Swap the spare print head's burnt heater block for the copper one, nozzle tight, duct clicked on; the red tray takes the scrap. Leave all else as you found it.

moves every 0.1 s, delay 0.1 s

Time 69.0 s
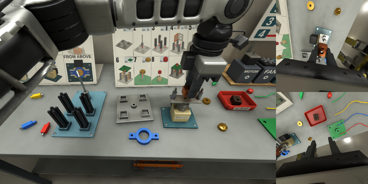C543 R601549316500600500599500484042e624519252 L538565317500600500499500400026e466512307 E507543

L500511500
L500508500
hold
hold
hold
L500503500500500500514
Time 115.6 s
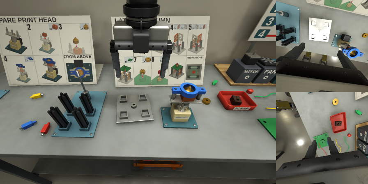C543 R600549309500600500507500600036e625509243 L501549319500600500600500499110e430497303 E507543

done
